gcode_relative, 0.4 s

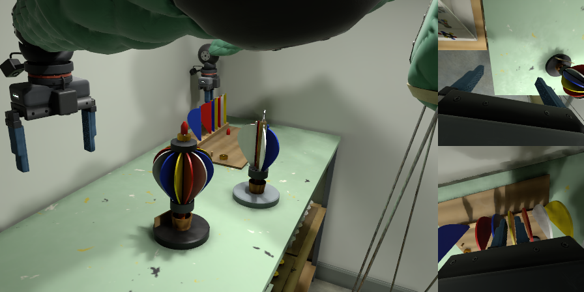R 989 -311 128, -6 -2 -100, 24 -97 0, 17. L 579 623 291, 0 0 -100, 0 -100 0, 110. Base. Camera 14 948 547, 55 -76 -35, -80 -60 6

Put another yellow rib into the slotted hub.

T1 G91 G1 X-0.8 Y0.5 Z-0.7 A0.0 B0.0 C0.0 S0.1
